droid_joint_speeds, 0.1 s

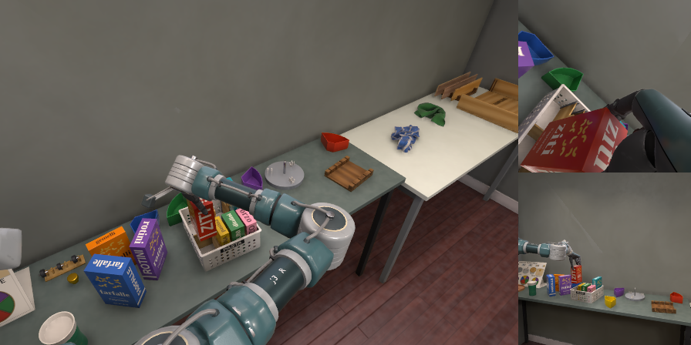R joints 75 59 -75 110 48 -72 35, 583 -235 278, 7 -27 -96, 97 23 1, 79, tips 15 0 125, 23 98 127, 6 90 126, -11 42 56, -22 42 51. Torso joints 784. Base. Camera -78 -241 921, 74 -20 -65, -26 -96 -1

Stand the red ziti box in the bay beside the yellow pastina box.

[-0.11, 0.00, -0.03, 0.00, -0.12, 0.09, 0.06, 0.33, 0.000, 0.000, 0.000, 0.000, 0.000, 0.000, 0.000, 0.000, 0.000, 0.000, 0.000, 0.000, 0.000, 0.000, 0.000, 0.000, 0.000, 0.000, 0.00]
